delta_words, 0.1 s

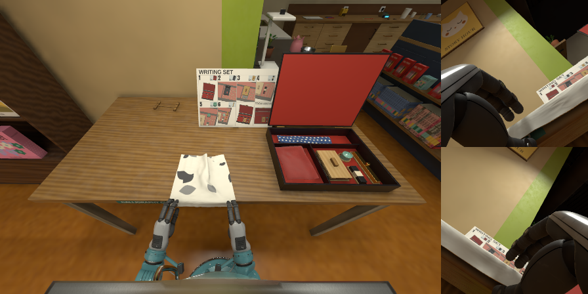R 36 574 195, -16 30 94, 1 -95 30, 35, tips 15 22 124, 21 71 125, 4 72 125. L -171 572 198, 19 30 94, 0 95 -30, 35, tips 15 -22 124, 21 -72 126, 4 -72 125. Base. Head 0 49. Camera 1364, 0 75 66, 100 0 0

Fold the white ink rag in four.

R away 11 tipaway 0 open 1t500500500i500500500 L left 1 down 1 away 11 tipaway 1 open 1t500501500
